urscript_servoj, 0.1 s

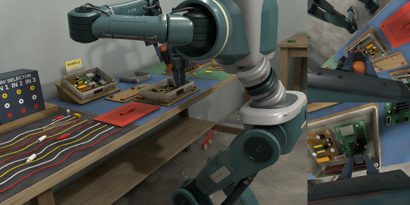R joints 94 29 -104 125 -94 78 -85, 315 -68 40, -1 0 -100, 1 -100 0, 35. L joints 99 43 -81 133 -74 76 -142, 290 55 180, -2 -34 -94, 81 54 -22, 29. Torso joints 290. Base. Camera -393 971 376, 61 -73 -31, -78 -62 -8
servoj([1.6319, 0.5086, -1.8129, 2.1866, -1.6389, 1.3608, -1.4767]) # right
rq_move(174) # right
servoj([1.7246, 0.7436, -1.4136, 2.3297, -1.2962, 1.3283, -2.4825]) # left
rq_move(188) # left
set_torso([0.290])
set_base([0.000, 0.000, 0.0000])

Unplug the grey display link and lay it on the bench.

servoj([1.6236, 0.5110, -1.8196, 2.1849, -1.6505, 1.3544, -1.4788]) # right
servoj([1.7177, 0.7361, -1.4260, 2.3310, -1.3129, 1.3237, -2.4755]) # left
rq_move(255) # left
set_base([0.000, 0.000, 0.0003])
